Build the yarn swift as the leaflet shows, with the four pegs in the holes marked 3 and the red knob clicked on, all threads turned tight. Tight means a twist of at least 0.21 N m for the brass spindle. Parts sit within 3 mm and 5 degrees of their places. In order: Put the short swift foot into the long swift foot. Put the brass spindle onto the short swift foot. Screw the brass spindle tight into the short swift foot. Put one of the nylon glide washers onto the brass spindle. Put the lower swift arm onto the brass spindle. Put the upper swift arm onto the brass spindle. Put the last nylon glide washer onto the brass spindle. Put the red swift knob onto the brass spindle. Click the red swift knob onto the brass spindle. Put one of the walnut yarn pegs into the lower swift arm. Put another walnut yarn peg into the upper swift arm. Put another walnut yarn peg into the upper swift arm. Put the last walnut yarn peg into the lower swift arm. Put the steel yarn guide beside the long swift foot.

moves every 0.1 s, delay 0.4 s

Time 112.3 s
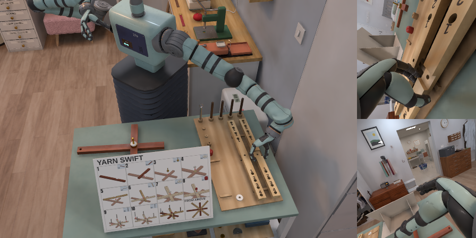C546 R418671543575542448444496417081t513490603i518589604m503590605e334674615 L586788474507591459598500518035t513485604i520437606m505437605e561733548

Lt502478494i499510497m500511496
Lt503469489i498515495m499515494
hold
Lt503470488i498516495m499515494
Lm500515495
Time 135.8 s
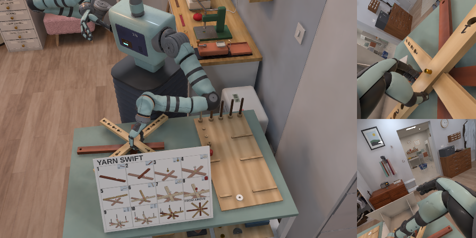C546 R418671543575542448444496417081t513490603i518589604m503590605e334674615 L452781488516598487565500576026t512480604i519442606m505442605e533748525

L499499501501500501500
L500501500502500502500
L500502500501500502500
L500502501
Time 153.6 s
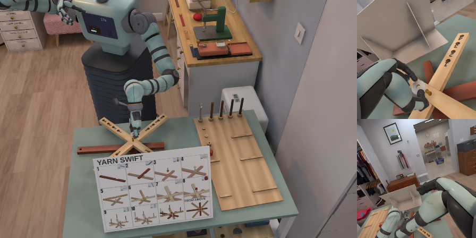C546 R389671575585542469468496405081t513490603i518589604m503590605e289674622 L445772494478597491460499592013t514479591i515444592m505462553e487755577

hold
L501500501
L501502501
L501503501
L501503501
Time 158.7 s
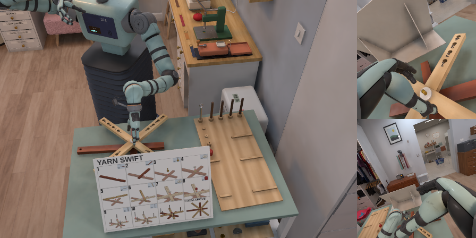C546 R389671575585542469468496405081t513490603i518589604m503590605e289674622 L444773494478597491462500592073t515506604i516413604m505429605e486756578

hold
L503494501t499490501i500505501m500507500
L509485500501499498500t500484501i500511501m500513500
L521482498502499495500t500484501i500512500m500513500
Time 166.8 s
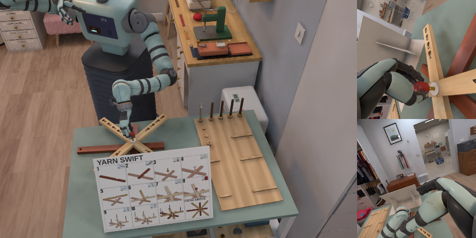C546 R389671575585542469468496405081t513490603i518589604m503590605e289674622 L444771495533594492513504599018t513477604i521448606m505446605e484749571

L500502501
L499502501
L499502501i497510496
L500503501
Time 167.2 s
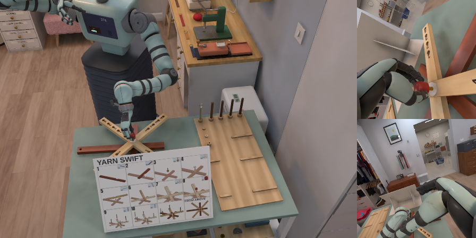C546 R389671575585542469468496405081t513490603i518589604m503590605e289674622 L444772494529595493513503599018t513477604i521448606m505446605e485750571

L500504501
L500504501
L500504501
hold
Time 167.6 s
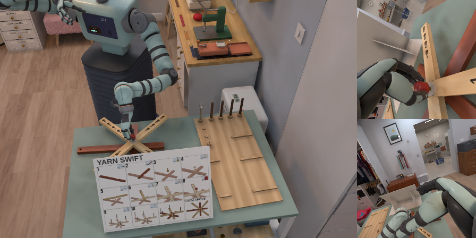C546 R389671575585542469468496405081t513490603i518589604m503590605e289674622 L444774494529595493513503599018t512477604i520448605m505446605e485750572

L501500501
hold
hold
L500498501
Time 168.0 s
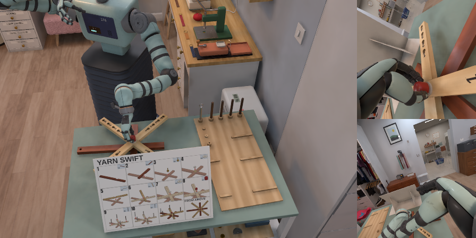C546 R389671575585542469468496405081t513490603i518589604m503590605e289674622 L444776494529595493513503599018t512477604i520448605m505446605e485751572

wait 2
L500499501
Lt501487497i499507498m500507498
Lt500496499i500502499m500502499
Lt500501500i500499500m500499500
Lt500501500i500498500m500499500
Lt500501500i500498500m500498500
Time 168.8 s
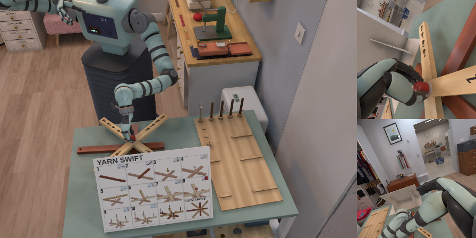C546 R389671575585542469468496405081t513490603i518589604m503590605e289674622 L444776494529595493513503599018t512477604i520448605m505446605e485751572

Lt500502500i500498500m500498500
Lt500506500i500492500m500493500
Lt501506500i500492500
Lt501503500i500493500
Lm501498500
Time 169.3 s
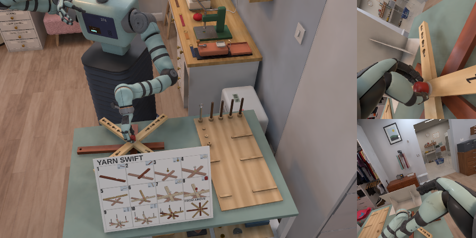C546 R389671575585542469468496405081t513490603i518589604m503590605e289674622 L444776494529595493513503599023t512480604i520446605m505444605e485751572

L500496501
L500491501
L500486502500500501500t500496500i500503500m500503500
L501485502501500505500t500494500i500505500m500505500
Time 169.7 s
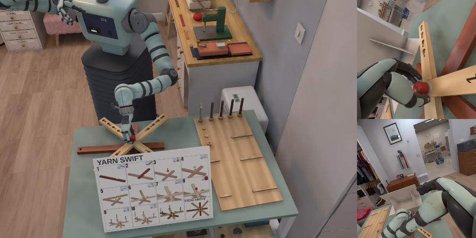C546 R389671575585542469468496405081t513490603i518589604m503590605e289674622 L444776494529595493513503599035t513485604i520438605m505438605e485751572

L502487501502499508500i500505500
L502491501502500509500t500495500i500505500m500505500
L502493501502500509500t500496500i500505500m500505500
L502496502502500510500t500496500i500505500m500505500
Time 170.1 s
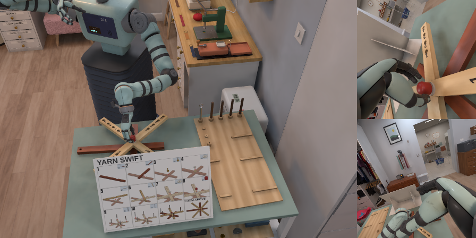C546 R389671575585542469468496405081t513490603i518589604m503590605e289674622 L444773494529596493513503599034t513484604i520437605m506437605e485750572

L502498502502500510500t500496500i500505500m500505500
L502498501502500510500t500496500i500505500m500505500
L502498501502500509500t500496500i500505500m500505500
Lt500496500i500505500m500505500
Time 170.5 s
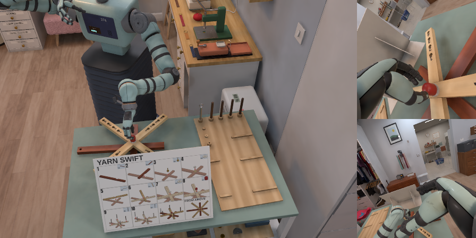C546 R389671575585542469468496405081t513490603i518589604m503590605e289674622 L444770495516599496512502599022t513478604i520444605m506444605e487749572

L499500502t500496500i500506500m500505500
L499501501500500500500t500496500i500506500m500505500
L499502501t500496500i500506500m500505500
L499503501t499495500m500504500
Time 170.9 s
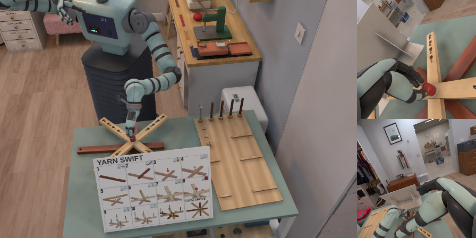C546 R389671575585542469468496405081t513490603i518589604m503590605e289674622 L445770495501600500512500599011t513473604i520450605m506450605e490750574

L500504502t499495500
L500505502m500500501
L500507502t501492497i498504498m500503499
L500509501t501489495i498508497m499505498
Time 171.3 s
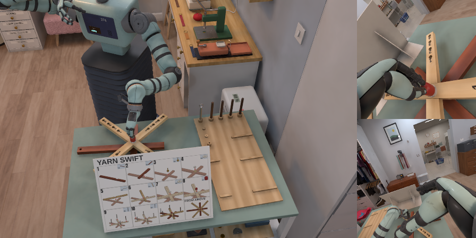C546 R389671575585542469468496405081t513490603i518589604m503590605e289674622 L445771495500600500512500599001t513469605i520456606m506456605e490750575

L501510501t501493497i498506498m500503499
L501510501
L501511501m500502500
hold
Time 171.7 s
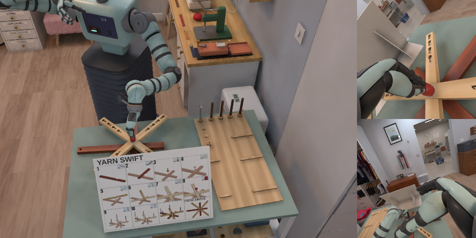C546 R389671576585542469468496405081t513490603i518589604m503590605e289674622 L445771495500600499512501599000t513466605i520458606m505459604e490751575

L501509501
L502506501
L502501501
L502495501
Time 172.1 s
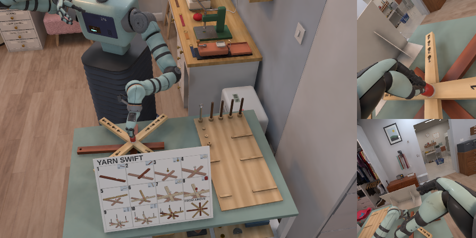C546 R389671576585542469468496405081t513490603i518589604m503590605e289674622 L445772495500600499512501599000t512465604i520458605m505460604e489751575

L501490501i499505498
L500490502t501492498i499503499
Lt501491497m500503498
Lt501490497
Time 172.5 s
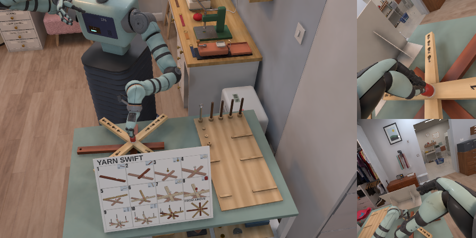C546 R389671575585542469468496405081t513490603i518589604m503590605e289674622 L445771495500600500512500599000t513466604i520459605m505460604e489751575

Lt501490496i498504498m499504498
Lt501489496i498505498m499504498
Lt501488495i498506497m499505497
L500499501t501492497i499505498m500503498
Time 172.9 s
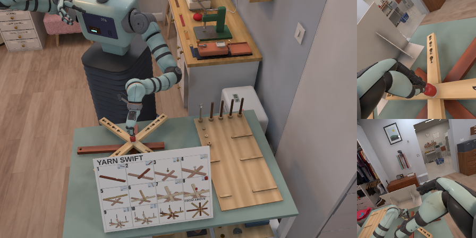C546 R390671575585542469468496405081t513490603i518589604m503590605e289674622 L445769495500600500512500599000t513465604i520459605m506460605e490749574

L500499501t500498499i500502499m500501500
Lt500499499i500501499m500500501
Li500501500
Lm500501500
hold
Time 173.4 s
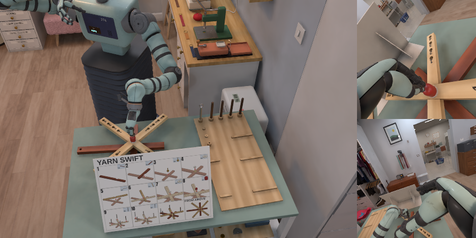C546 R389671575585542469468496405081t513490603i518589604m503590605e289674622 L445769495500600500512500599000t513464604i520459605m505460604e490749574

L503493504t500499500i500500499m500498500
L508484509t500507500i501492501m500491500
L515475516t500514501i501485501m500488500
L523468523t500515501i501483501m500483500
L529465527i500487499m500488500
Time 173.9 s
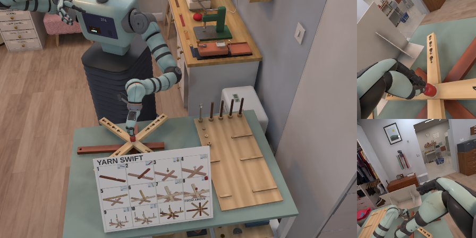C546 R389671575585542469468496405081t513490603i518589604m503590605e289674622 L445769495500600500512500599000t513465604i520458606m505459605e490750574

L531465530t500505500
L533467530e531481520
L536468530e529482523
L540472529e527484526
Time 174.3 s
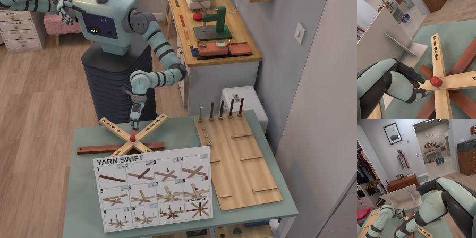C546 R389671575585542469468496405081t513490603i518589604m503590605e289674622 L451760501500600499512501599016t513476605i521448607m505448605e497746577

L543476527e523489528
L546482525500500500500e517500530
L550489522497500500500e511511532
L552496520496500500500e505520531
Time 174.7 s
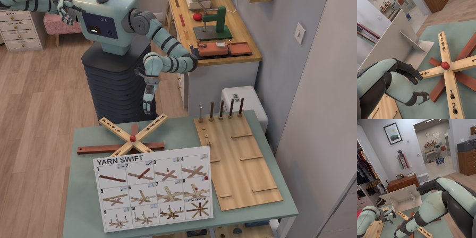C546 R390671575585542469468496405081t513490603i518589604m503590605e289674622 L466746513500600499512501599027t513481605i521441606m505441605e511738587

L552502519496500500500e499523528
L552508518496500500500e495524526
L552512517496500500500e492524523
L552515517495499500500e490523518
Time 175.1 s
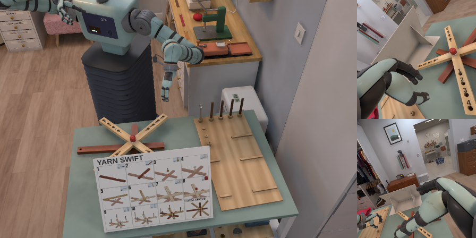C546 R389671575585542469468496405081t513490603i518589604m503590605e289674622 L486739524499600497512504599028t513481605i521441606m505440605e519739601

L551517516495499499500e489521515
L548519515496500499500e489517510
L545519514496500500500e490514507
L536518512497500500500e492510504
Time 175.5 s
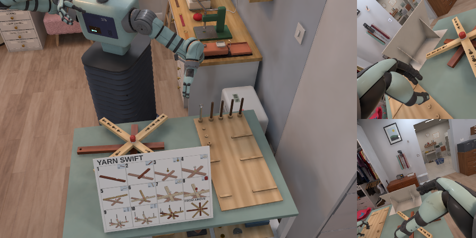C546 R390671575585542469468496405081t513490603i518589604m503590605e289674622 L509742531498599490513511599028t513481605i521441606m505440605e517749612

L524516509
L513510505
L505503503500499499500
hold
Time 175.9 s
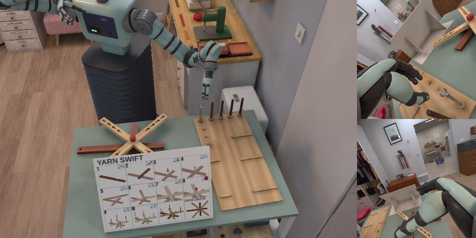C546 R390671575585542469468496405081t513490603i518589604m503590605e289674622 L530750537497598482513518598028t513481605i521441606m505440605e512757617

hold
L499500501
L499506501
L499512502
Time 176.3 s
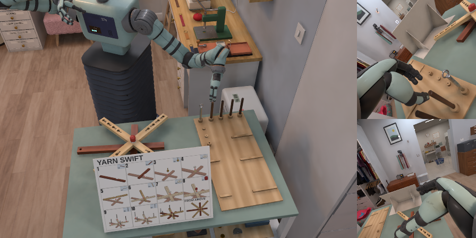C546 R390671575585542469468496405081t513490603i518589604m503590605e289674622 L537755539497598481512519597028t513481605i521441606m505440605e511759618

L499516502
L500517501t500496500i499505500m500503500
L499513501t500494500i499507500m500505500e491509497
L499508501t500494500i500507500m500505500
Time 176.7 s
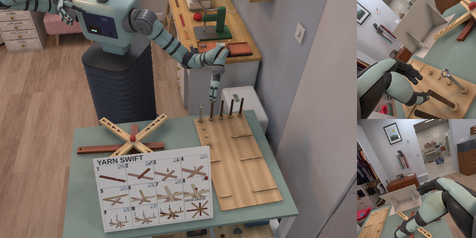C546 R390671575585542469468496405081t513490603i518589604m503590605e289674622 L537757539498598481512519597028t513481605i521441606m505440605e510760618

Lt500495500i500507500m500505500
Lt500495500i500507500m500505500
L500498502t500495500i500507499m500505500
Lt500495500i500507499m500505500
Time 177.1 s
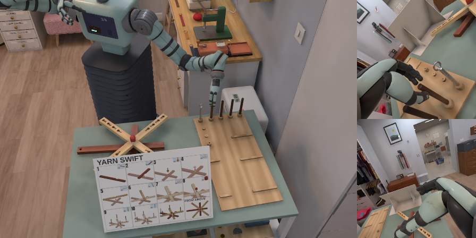C546 R390671575585542469468496405081t513490603i518589604m503590605e289674622 L537764539498598481512519597022t513478605i520444606m505443605e506764618

Lt500495500i500506500m500505500
Lt500498500i500502500m500501500
Lt500494498i499501499m500502498
Lt501490496i498502498m500504497
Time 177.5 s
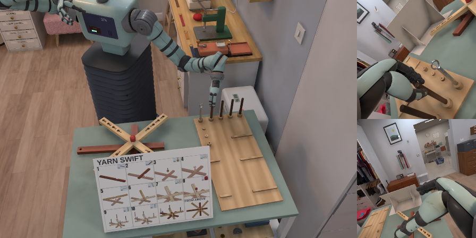C546 R390671575585542469468496405081t513490603i518589604m503590605e289674622 L537765539498598481512519597009t513472605i520453606m505449605e506764618

L499496501i499503498
L499492501t500490497i499505499m500506498
L500488501i499505499
L500484502m499507498
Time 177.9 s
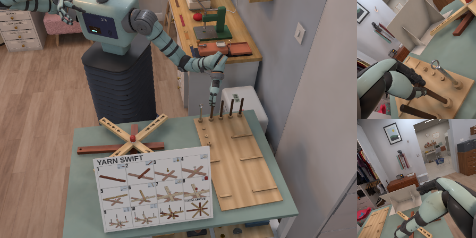C546 R389671575585542469468496405081t513490603i518589604m503590605e289674622 L537765539498598481512519597005t513470605i520456606m505450606e506764618

L499483502m499507497
L499484501
L499490501
hold
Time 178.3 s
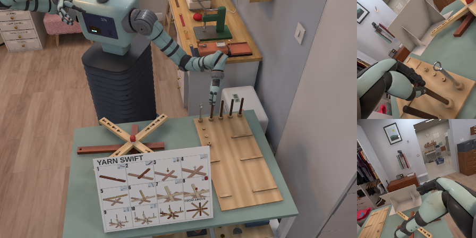C546 R390671575585542469468496405081t513490603i518589604m503590605e289674622 L537763539498598481512519597003t513469604i520457605m506450606e507763618

hold
L500487501
L499475501e510488496
L497463499e515481494
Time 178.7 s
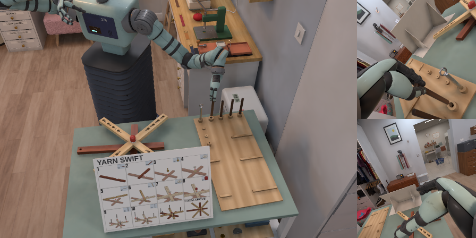C546 R390671575585542469468496405081t513490603i518589604m503590605e289674622 L537758539498598481512519597002t513469605i520457605m505450605e510760619

L494454496e519473493
L490450492e519468490
L485452487
L478461479
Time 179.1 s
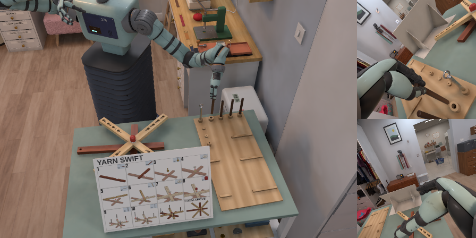C546 R390671575585542469468496405081t513490603i518589604m503590605e289674622 L537753539498598481512519597002t513469605i520457605m505450605e512757618

L472471473
L467483469e499486475
L463492466e494493473
L460497465e492495474
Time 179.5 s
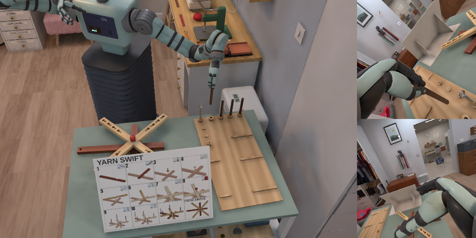C546 R390671575585542469468496405081t513490603i518589604m503590605e289674623 L533733535498598482512518598002t513469605i520457605m505450605e520744614

L458500467e491495475
L457502470e489496475
L456504471e488496475
L455505473499501500500e487496475
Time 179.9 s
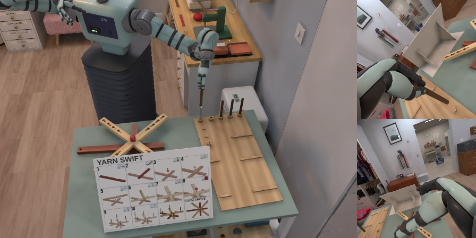C546 R389671575585542469468496405081t513490603i518589604m503590605e289674622 L519725521498598482512518598002t513469605i520457605m505450605e521736604

L454506474e484498474
L453507475e481500473
L452508476500500501500e478502472
L452509477e475504472
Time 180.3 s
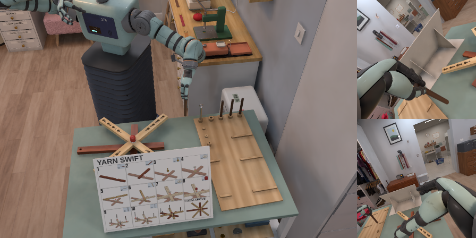C546 R390671575585542469468496405081t513490603i518589604m503590605e289674622 L501727507498598482512518598002t513469605i520457605m505450605e517733593

L452509477e472505472
L452510478499501500500e468506473
L451511478
L451510479t500491497i500502499
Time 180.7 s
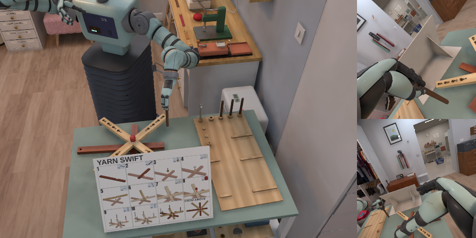C546 R390671575585542469468496405081t513490603i518589604m503590605e289674622 L481731495498599483512517598002t513469605i520457605m505450605e510731581

L451511479500501500500
L451512479
L451512479
L451512480
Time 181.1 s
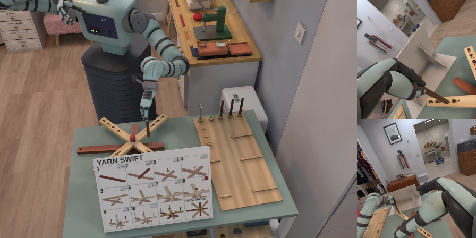C546 R390671575585542469468496405081t513490603i518589604m503590605e289673622 L461736484499599484512516598002t513469605i520457605m505450605e497733570

L451512480
L454513482
L459513484
L468511488
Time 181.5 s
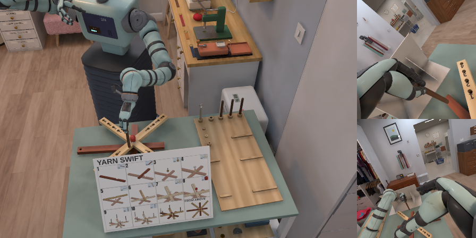C546 R389671575585542469468496405081t513490603i518589604m503590605e289673622 L441742474499599485513515598002t513469605i520458605m505450605e481734560

L478509493
L488505498
hold
hold
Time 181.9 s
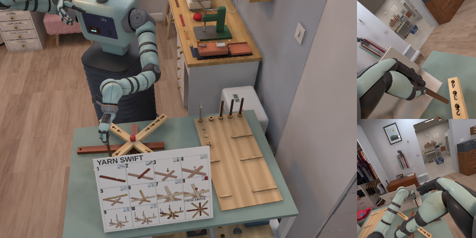C546 R389671575585542469468496405081t513490603i518589604m503590605e289673622 L422748465499599485513515598002t513469605i520458605m505450605e464731555

hold
hold
hold
L500499502
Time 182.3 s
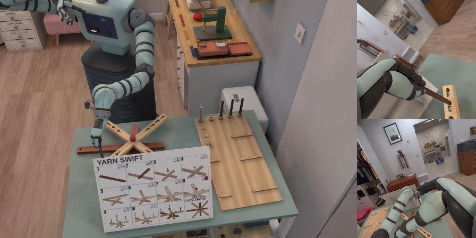C546 R389671575585542469468496405081t513490603i518589604m503590605e289673622 L417751463499599484513516598002t513469605i520458605m505450605e458731554

L500502501
L501503501
L501503502
L501503502
L500502501
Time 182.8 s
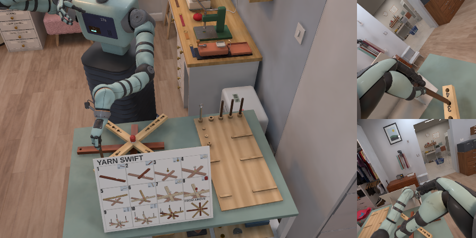C546 R389671575585542469468496405081t513490603i518589604m503590605e289673622 L417751463498599484513516598002t513469605i520458605m505450605e458731554

L500501501
L500501502
L500502502
L500501501
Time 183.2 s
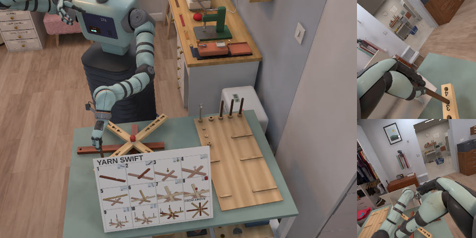C546 R389671575585542469468496405081t513490603i518589604m503590605e289673622 L417754463498599484513516598002t513469605i520458605m505450605e459732554

hold
L500498502
hold
hold
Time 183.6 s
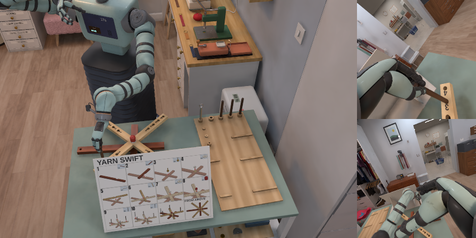C546 R389671575585542469468496405081t513490603i518589604m503590605e289673622 L417755463498599484513516598002t513469605i520458605m505450605e459733554

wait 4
L500500502
L500503502501499499500
L499503501
L499501501t499493498i499501500m500506498
Lt500498499i500501500m500502499
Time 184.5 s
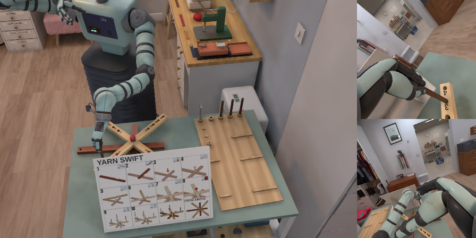C546 R389671575585542469468496405081t513490603i518589604m503590605e289673622 L417755463498599484513516598002t513469605i520458605m505450605e459733555

Lt500501500i500499500m500499500
Lt500501500m500499500
Lt500502500i500497500m500498500
Lt500502500i500497500m500498500
